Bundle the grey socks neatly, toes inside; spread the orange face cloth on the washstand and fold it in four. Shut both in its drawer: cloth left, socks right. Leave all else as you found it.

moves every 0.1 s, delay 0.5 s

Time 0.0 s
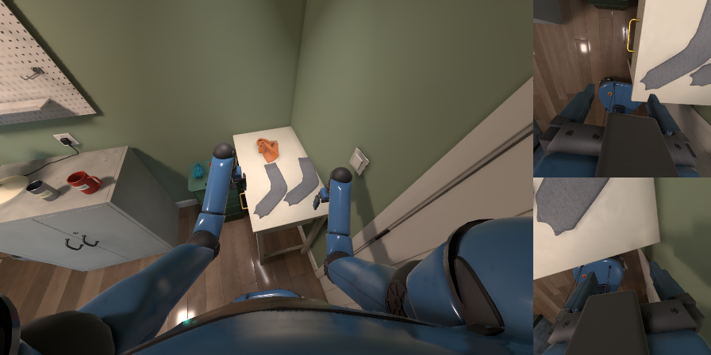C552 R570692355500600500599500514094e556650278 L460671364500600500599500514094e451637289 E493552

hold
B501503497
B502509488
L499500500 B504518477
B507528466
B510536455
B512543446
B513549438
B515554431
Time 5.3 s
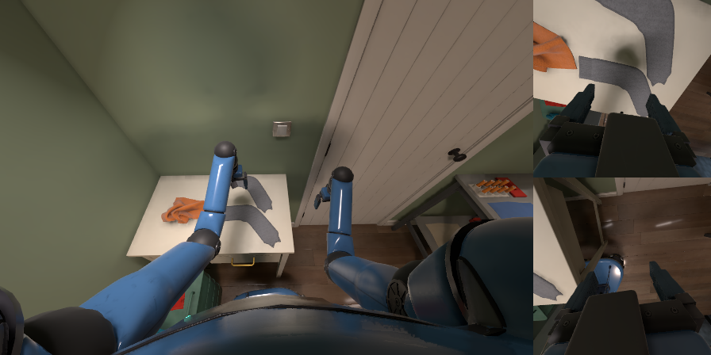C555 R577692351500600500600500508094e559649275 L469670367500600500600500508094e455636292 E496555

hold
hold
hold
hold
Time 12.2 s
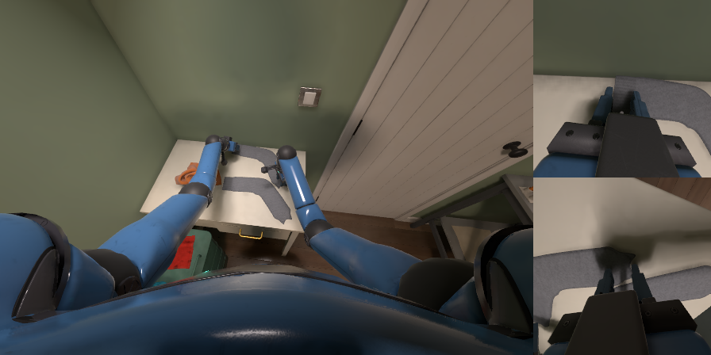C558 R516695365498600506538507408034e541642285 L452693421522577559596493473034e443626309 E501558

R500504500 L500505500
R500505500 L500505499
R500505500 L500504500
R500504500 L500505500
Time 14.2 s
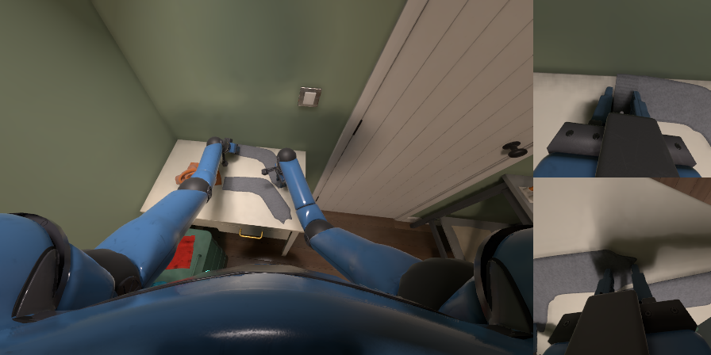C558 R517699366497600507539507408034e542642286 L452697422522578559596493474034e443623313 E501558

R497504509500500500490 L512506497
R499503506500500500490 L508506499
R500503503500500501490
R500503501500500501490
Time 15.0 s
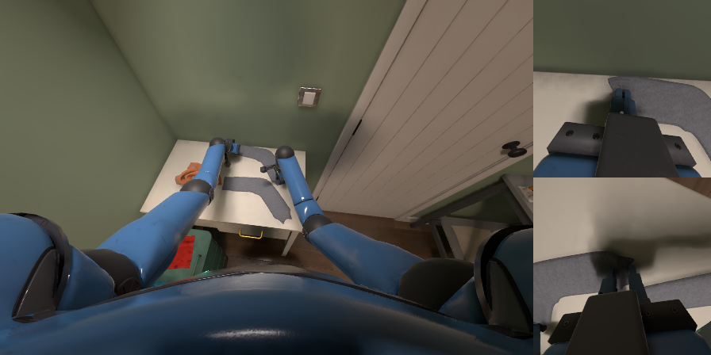C558 R515699369497600506539507408015e540640289 L456697421522577559596493474003e444625312 E501558

hold
hold
R500503500499500500500
hold
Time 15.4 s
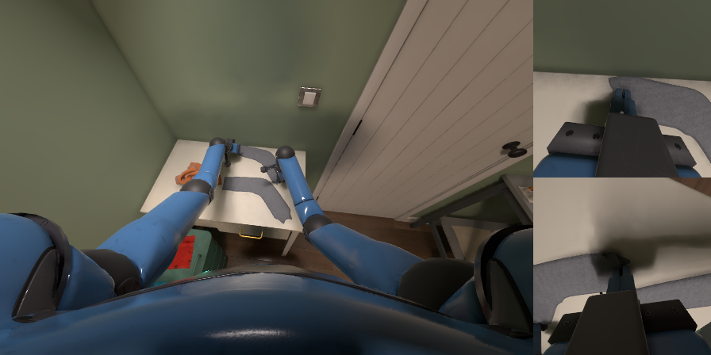C558 R515699369497600507539508408002e540640289 L456697421522577559596492474003e445625312 E501558

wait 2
R501491496 L502494491497500501500
R501479490499499500500 L502482483495499502500
R502473484499498499500 L500475477494498502500
R504475478499497499500 L499474471491498503500
R505478472499496499500 L498478464487497504500
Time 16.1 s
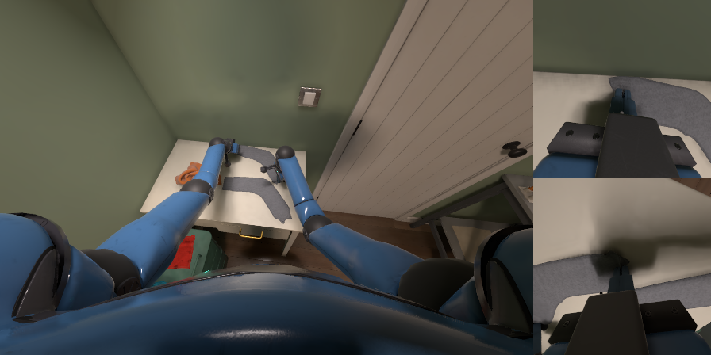C558 R515699369497600507538508408002e540640289 L456697421522577559596492474003e445625312 E501558

R506483468498495499500 L497484459483496505500
R507490464497495499500 L496491455481496505500
R508496462497495499500 L495496452480495506500
R508501461497494499500 L495502450479495506500
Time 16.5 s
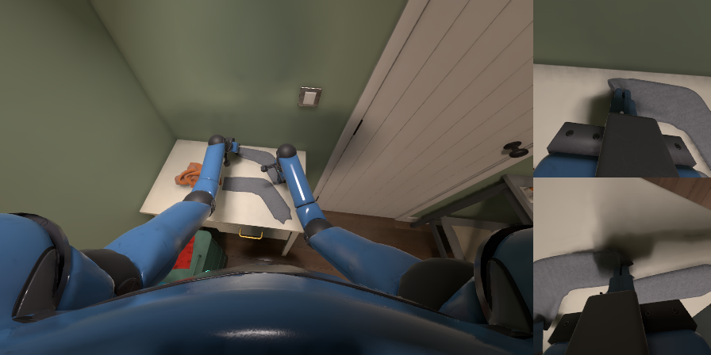C558 R516690363498600506540506409002e542643282 L456689412520582553597492476003e446634300 E501558

R507505461497494499500 L496506450480496506500
R504509464498495499500 L496510454483496505500
R502512468499496499500 L495513459486496504500
R498515474 L493515467490498502500
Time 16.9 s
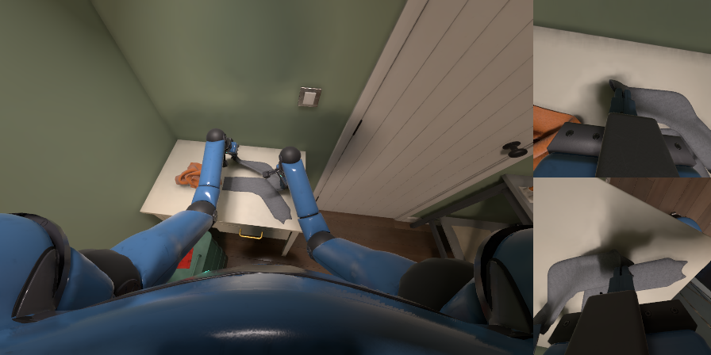C558 R519684348498600504547504412002e545648272 L455683395511594533598494483003e447638296 E501558

R495517479499499500500 L492517475494499501500
R492518483 L491518480
R492518485 L491518484
R495511491 L495511491500500501500
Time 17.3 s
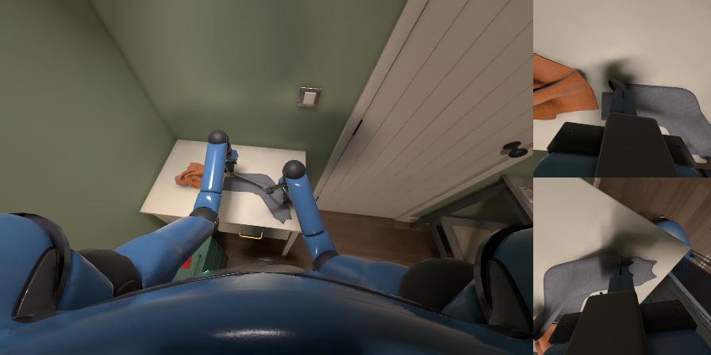C558 R522686332500600501554501416002e548651259 L453686375502600507600498491003e448641291 E501558

L499503497
R500500500
R500500500 L500500500
hold
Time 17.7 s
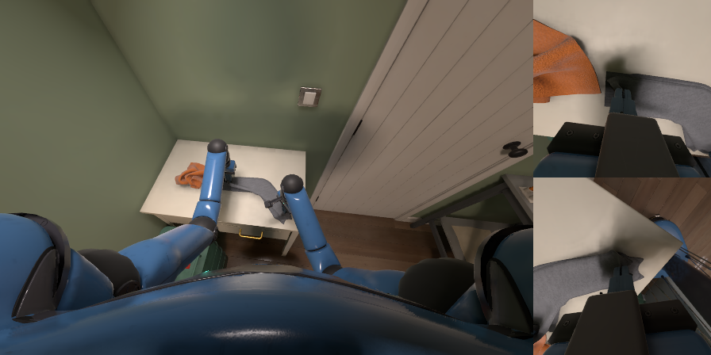C558 R519695323500600500555500416002e551652251 L450695363501600500600499492003e447644284 E501558

hold
R499500499 L499499499
R498500500
R499500500 L499500499
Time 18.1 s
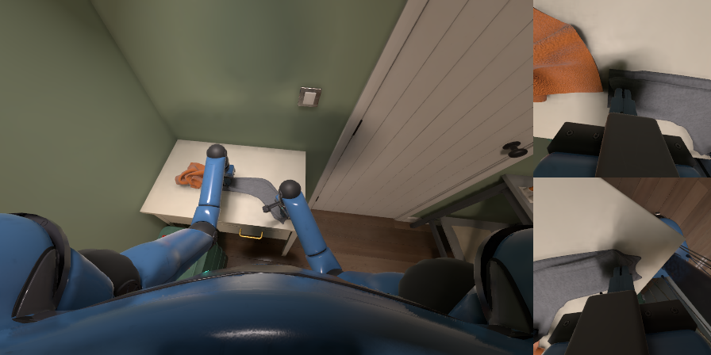C558 R519696322500600500555500416002e551652250 L449696362500600500600500492003e447645283 E501558

hold
hold
hold
hold
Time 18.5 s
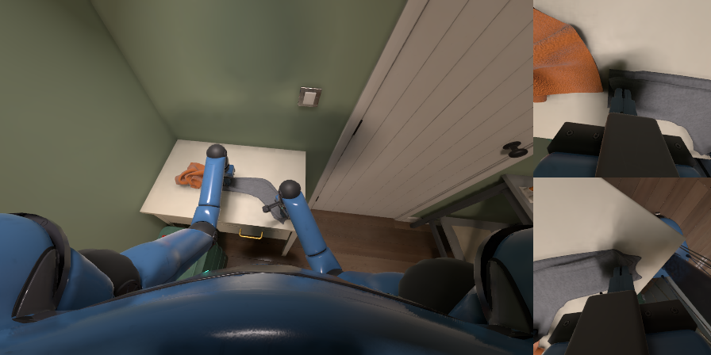C558 R518696322500600500555500416002e551652251 L449696362500600500600500492003e447645283 E501558

R500500500500500500540 L500500500500500500531
R500500500500500500540
R500500500500500500540
R500500500500499500540
R500500500500499500540
R500499500500500500528
hold
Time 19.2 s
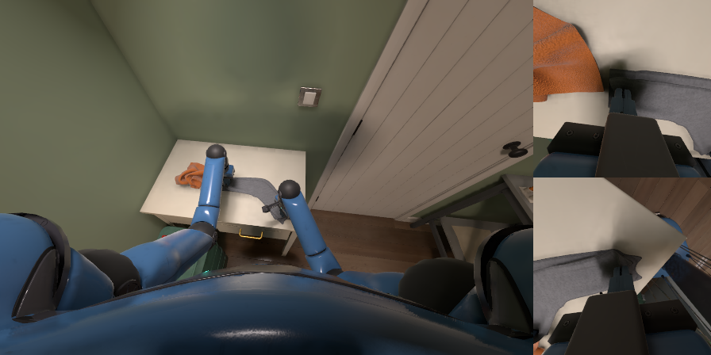C558 R518696322500600500555500416002e551652250 L449696362500600500600500492003e447645283 E501558

hold
R504500494 L493499501
R511499483 L481499502
R514492479 L475492503
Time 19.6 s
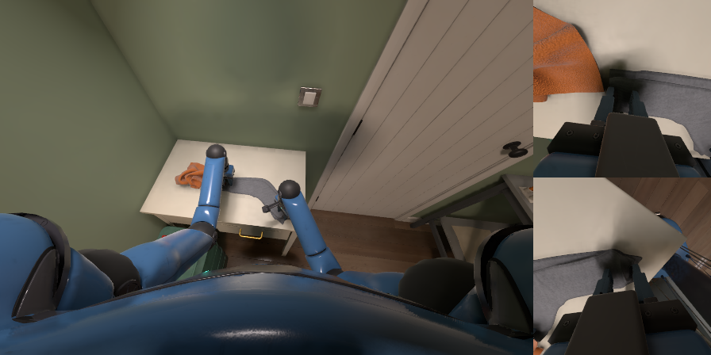C558 R518696322500600500555500417051e551652251 L449696362500600500600500492034e447645283 E501558

R511480482 L479480502
R503480495503500501500 L487479501
R491491513508500504500 L494490501
R488499519508500505500
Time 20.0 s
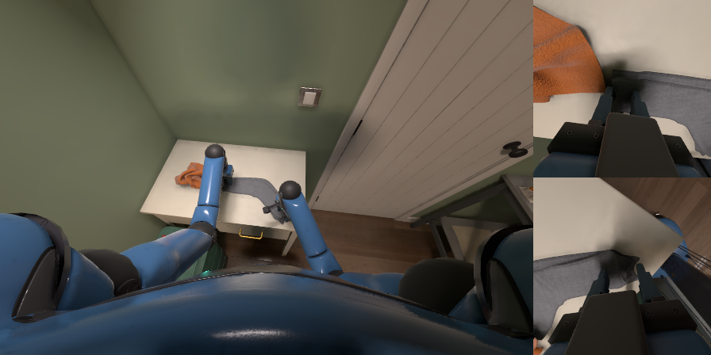C558 R521695317500600500555500417051e552653247 L443695362500600499600500492034e446644283 E501558

R493500512504500503500
hold
L500499499
hold
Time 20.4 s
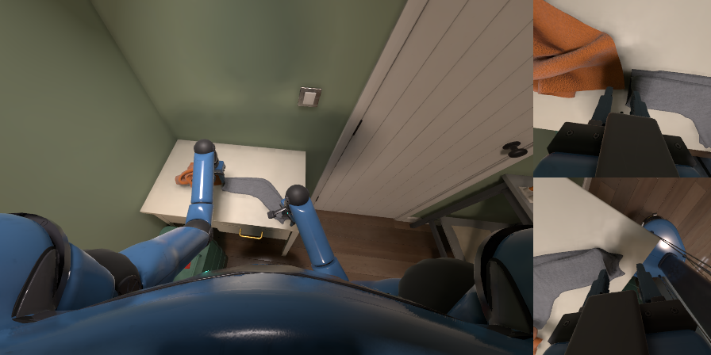C558 R522689317497600506555507417051e554653244 L438689363501600500600499492034e444644285 E501558

hold
hold
R501500500
hold
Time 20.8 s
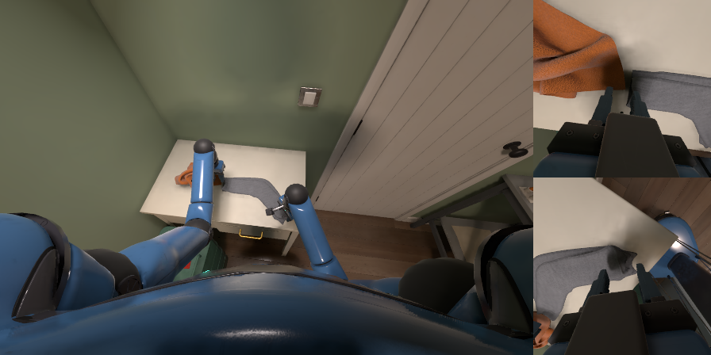C558 R520689320494599509555511417051e554653244 L438689363500600500600500492034e444644285 E501558

hold
hold
R500507500
R500513500
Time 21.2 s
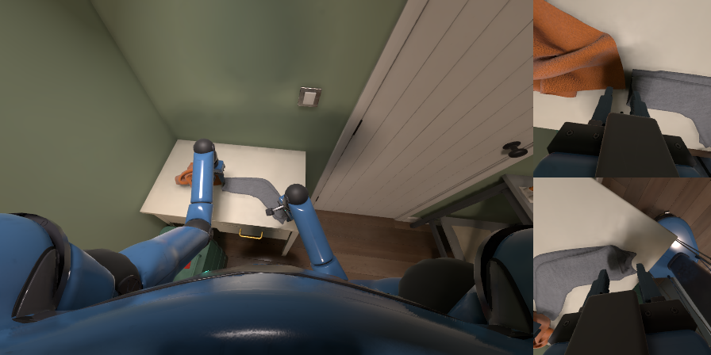C558 R520689320494599509555511417051e554653244 L438689363500600500600500492034e444644285 E501558

R500515499
R499514500
R499515500500500501500
R500514499
R500508499
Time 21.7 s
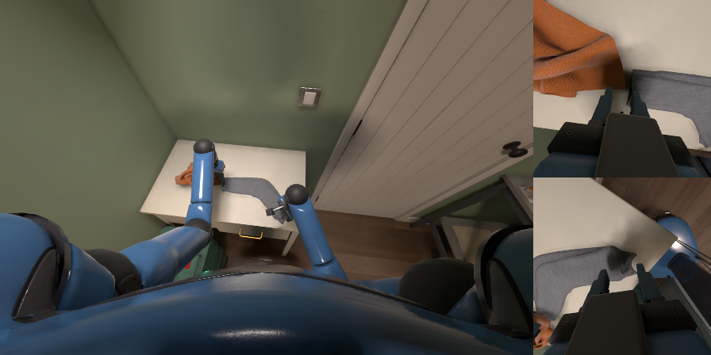C558 R520692320494599509555511417051e554653243 L438689363500600500600500492034e444644285 E501558

R500504499
hold
hold
R497504504500500500460
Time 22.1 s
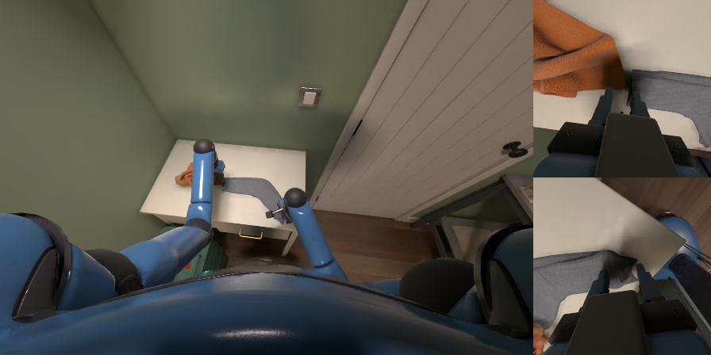C558 R520698320493599509555511417051e555653242 L438689363500600500600500492034e444644285 E501558

R494504509500500501460
R492504511500500501460
R493504511
R495503508501500501460
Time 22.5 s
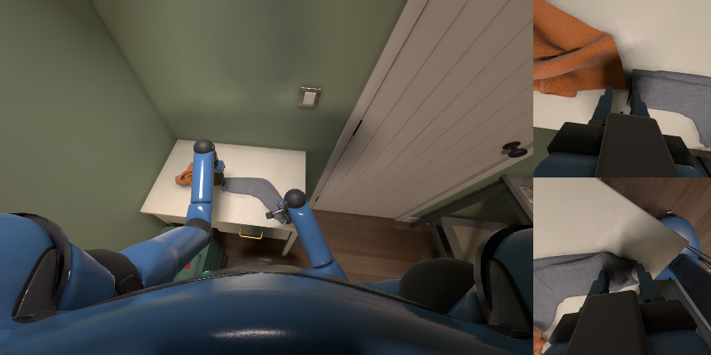C558 R520698320494599509555511417051e555653242 L438689363500600500600500492034e444644285 E501558

R498503503501500501490
R500502499500500501491
R501502498500500500494
R501503499500499500495
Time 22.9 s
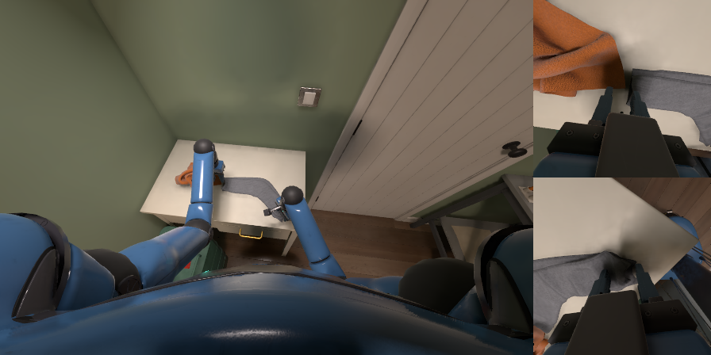C558 R517699324494599509555511417025e553653247 L438689363500600500600500492034e444644285 E501558

hold
R501503499499500500500
hold
hold
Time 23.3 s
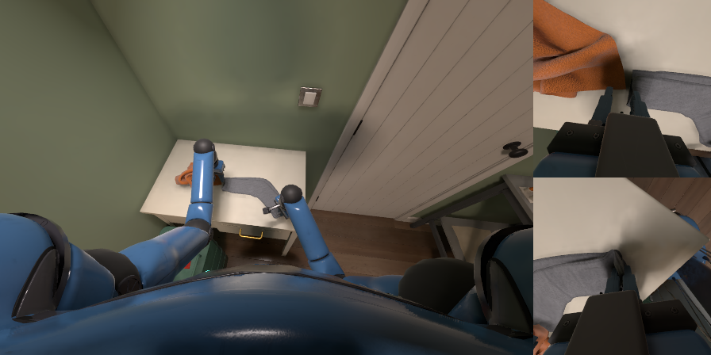C558 R517699325493599510554512417006e553653247 L438689363500600500600500492034e444644285 E501558

hold
hold
hold
R508501495
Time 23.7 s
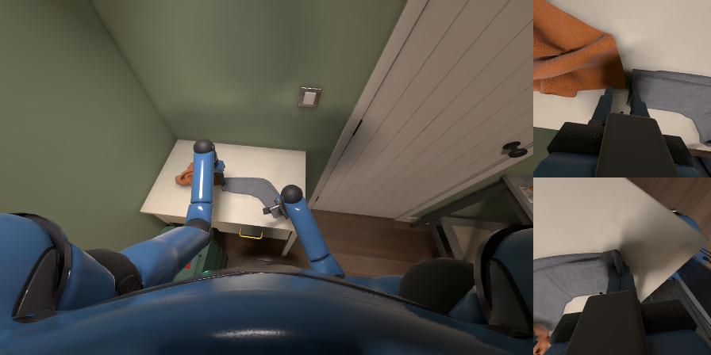C558 R517699325493599510555512417005e553653247 L438689363500600500600500492034e444644285 E501558

R516500491
R519498490
R516495492
R504483504500499499500
R491472518499498499500 L500500500
R483470527499496499500
R479475530498493498500
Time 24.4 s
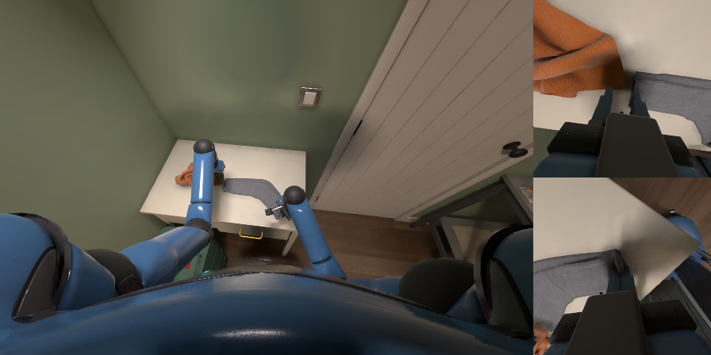C558 R521698322493599510555512417005e555653242 L438689363500600500600500492034e444644285 E501558

R477484531498490498500
R475492531498487498500
R473503529498485499500
R472512526500485500500
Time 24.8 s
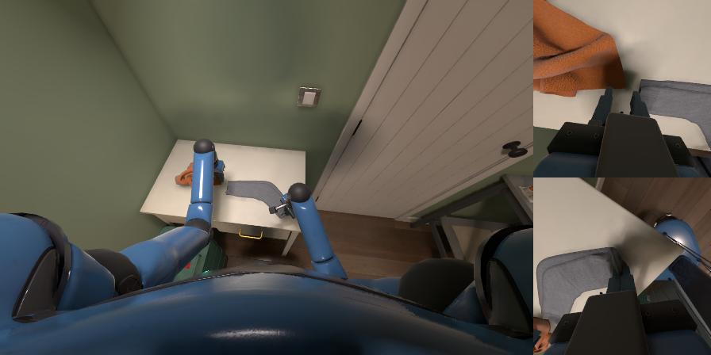C558 R521690327494599509557511418005e551652252 L438689363500600500600500492034e443644285 E501558

R471522523503486504500
R473526519505488507500
R484518511504493505500
hold
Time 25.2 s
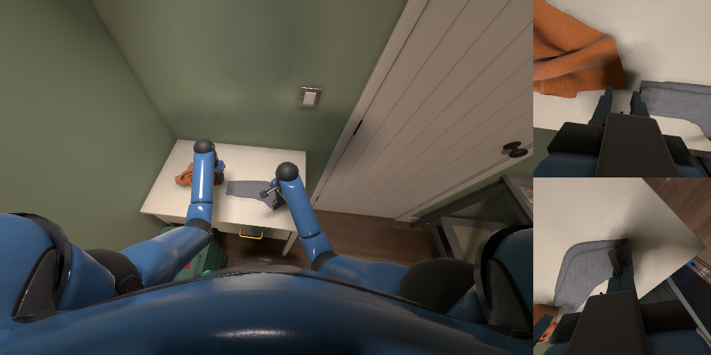C558 R510684340496600505570506429005e543649269 L438689363500600500600500492034e444644285 E501558

hold
R501500499501500501500
hold
hold
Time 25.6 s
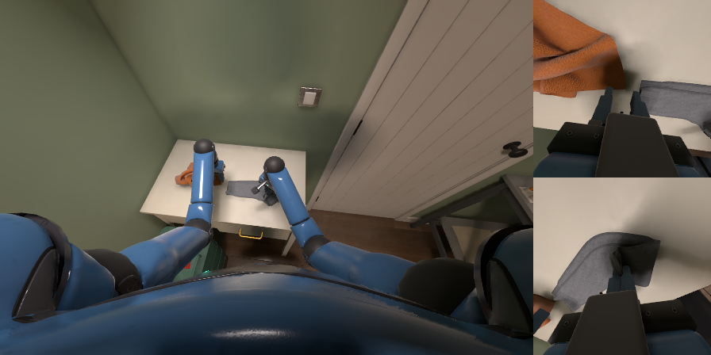C558 R499694349490599506581512443005e539646274 L439689363500600500600500492034e444644284 E501558

hold
hold
R500500500500500500540 L506500498500500499511
R498499501500500500540 L512500496500500497500
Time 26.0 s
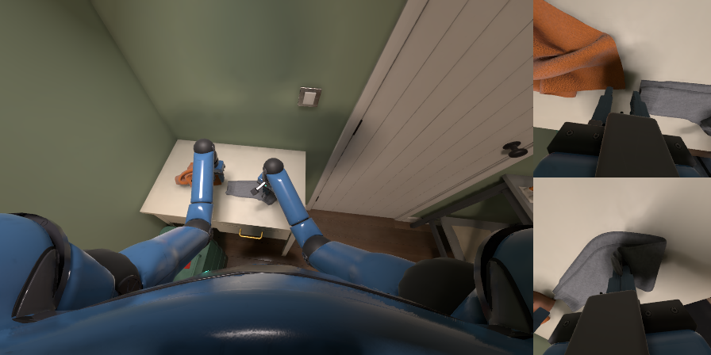C558 R498694349488599508582514444005e540647273 L438689363500600500600500492034e444644285 E501558

R491498506500500500540 L514500496500500497500
R483498511500499500540 L514499497500500497500
R480496513500499499536 L514500497500500497500
R481492513 L513500496500500497500
R485482511 L514500496500500496500
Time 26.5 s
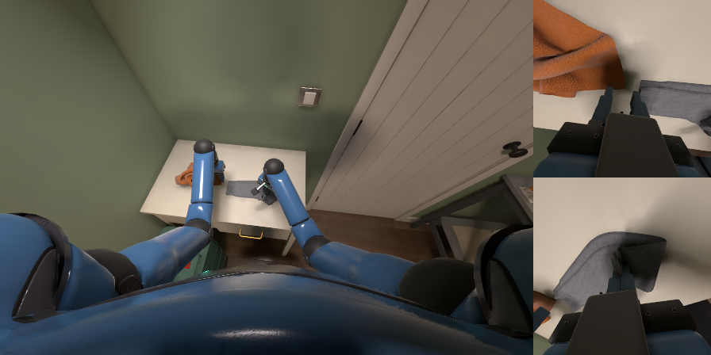C558 R498694349488599508582514444005e540647273 L441689362502600500600498492034e444644284 E501558

R493474507500499500500 L515500496499500496500
R518480499499493499500 L514500495499500497500
R543492491499486498500 L513499496500500497500
R555498488499483497500 L509499497
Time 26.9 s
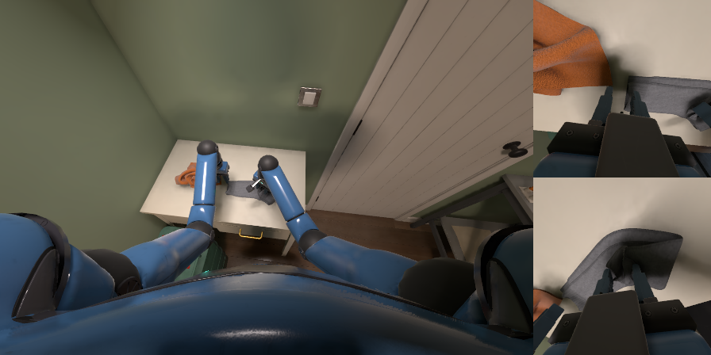C558 R491693354489599508582513445051e534643280 L446689361506600500600494492034e445645282 E501558

R557498488499482496500
R556498488499482496500 L500500500
R555498488499483496500
R555498488500483496500
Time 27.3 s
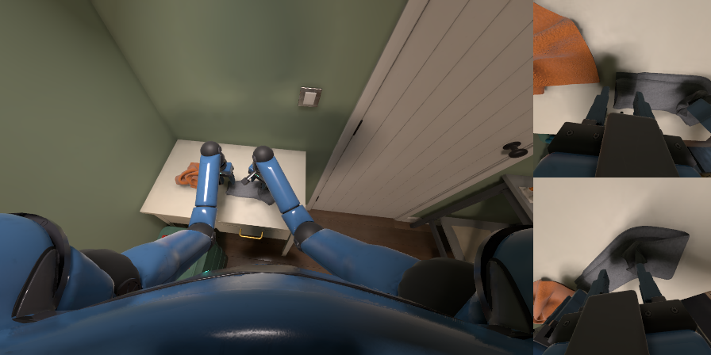C558 R494685355490599506586512451051e537643281 L453689360511599499599489492045e447645281 E501558

R556498488501482496500
R557498488503482495500
R553498489504484495500
R533498492502490496500
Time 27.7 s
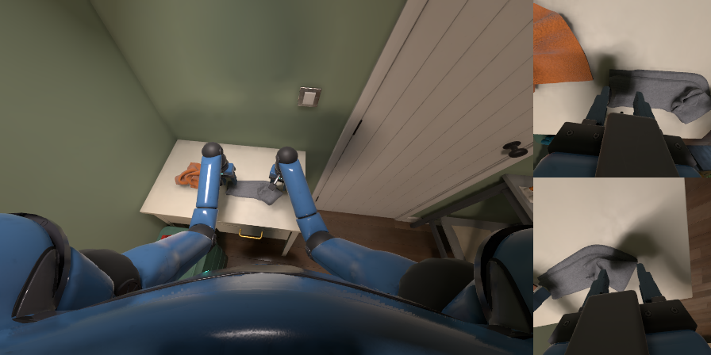C558 R518683351493600503597508475051e545647274 L454689359512599499599488492045e446645281 E501558

hold
R501500500
hold
hold
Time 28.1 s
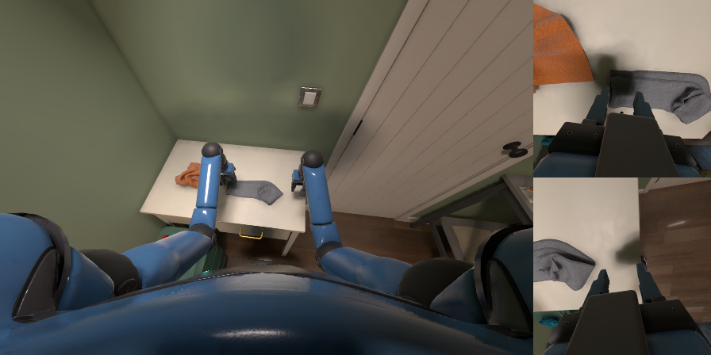C558 R542682346498600505600502501051e552650267 L454689359512599499599488492045e446645281 E501558

hold
L502499499
hold
hold
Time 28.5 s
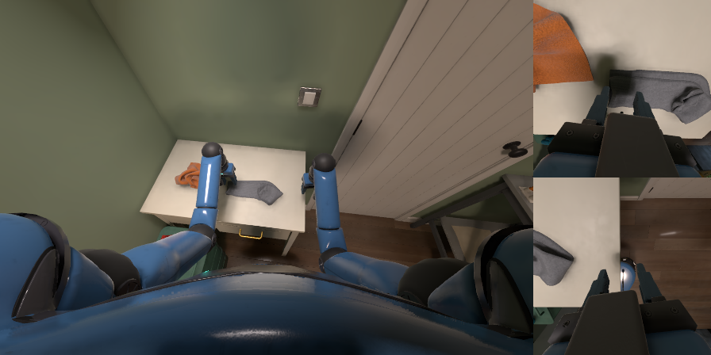C558 R548682345500600506600500507051e553650266 L454689359512599499599488492045e446645281 E501558

hold
L499506499500501500500
L498513497500502500500
L498516495500503500500
